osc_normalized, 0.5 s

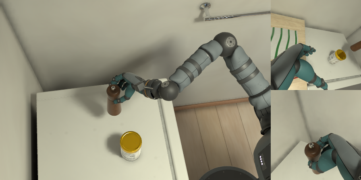R 579 -322 267, 68 13 -72, 19 -98 1, 39, tips 17 20 124, 21 74 126, 4 73 125, -12 66 121, -28 68 109. L 451 57 247, -9 -80 -60, -96 -9 27, 96, tips 15 12 123, 21 -106 124, 4 -106 125, -13 -107 122, -28 -104 102. Camera 601 218 1350, -8 -45 -89, -99 15 1

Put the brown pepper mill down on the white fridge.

[0.180, -0.534, -0.385, -0.008, 0.023, -0.169, 0.51, 0.005, -0.010, 0.001, 0.001, 0.011, -0.001, 0.000, 0.000, 0.000, -0.004, -0.001, 0.003, 0.000, 0.000, 0.000, 0.000, -0.002, 0.000, 0.000, 0.000, 0.000, -1.00, 0.000, 0.000, 0.000, 0.000, 0.000, 0.000, 0.000, 0.000, 0.000, 0.000, 0.000, 0.000, 0.000, 0.000, 0.000]
